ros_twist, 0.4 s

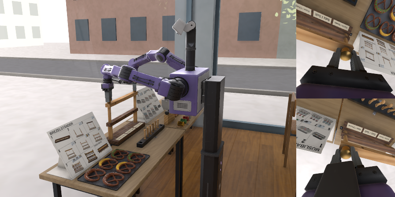R 617 -334 333, 0 0 -100, -47 88 0, 33. L 617 65 333, 0 0 -100, -19 98 0, 33. Base. Camera -391 1602 792, 40 -88 -24, -91 -41 -1

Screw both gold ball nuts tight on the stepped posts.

right_twist: {linear: {x: 0.000, y: 0.000, z: 0.000}, angular: {x: 0.00, y: 0.00, z: 0.24}}
right_gripper: {position: 0.029}
left_twist: {linear: {x: 0.000, y: 0.000, z: 0.000}, angular: {x: -0.01, y: -0.01, z: 0.24}}
left_gripper: {position: 0.029}
cmd_vel: {linear: {x: 0.000, y: 0.000}, angular: {z: 0.000}}
